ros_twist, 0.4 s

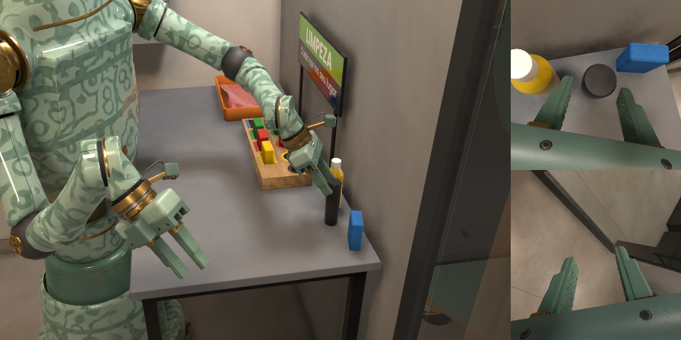R 512 -333 214, 64 0 -77, 77 -1 64, 41. L 629 133 112, 57 7 -82, 12 -99 0, 48. Base. Camera 824 -864 763, -30 80 -52, 94 35 0

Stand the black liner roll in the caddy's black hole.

right_twist: {linear: {x: 0.000, y: 0.000, z: 0.000}, angular: {x: 0.00, y: 0.00, z: 0.00}}
right_gripper: {position: 0.041}
left_twist: {linear: {x: 0.037, y: 0.008, z: -0.050}, angular: {x: 0.00, y: 0.01, z: 0.00}}
left_gripper: {position: 0.048}
cmd_vel: {linear: {x: 0.000, y: 0.000}, angular: {z: 0.000}}
